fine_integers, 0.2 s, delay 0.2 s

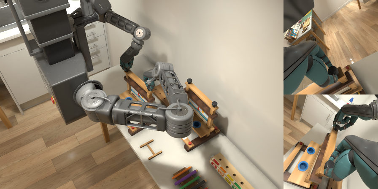R 390 -79 313, 0 0 -100, 1 100 0, 10, tips 16 31 124, 16 66 125, 6 45 63, -10 43 56. L 369 121 314, 0 0 -100, 99 10 0, 11, tips 16 -29 124, 15 -65 125, 7 -45 63, -10 -43 56. Base. Camera -153 -947 1366, 34 59 -73, 85 -52 -3
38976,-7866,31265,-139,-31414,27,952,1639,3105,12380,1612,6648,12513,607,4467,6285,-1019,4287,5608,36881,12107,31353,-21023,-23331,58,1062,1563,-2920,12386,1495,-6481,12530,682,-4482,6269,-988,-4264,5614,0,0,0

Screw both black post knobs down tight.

38971,-7808,31257,-7069,-30588,15,0,1921,6105,11084,2112,3348,11113,606,4490,6284,-1018,4322,5572,36861,12158,31351,-25674,-18023,39,0,1987,-6355,10864,2139,-3064,10866,682,-4500,6244,-984,-4198,5616,-18,-3,-1
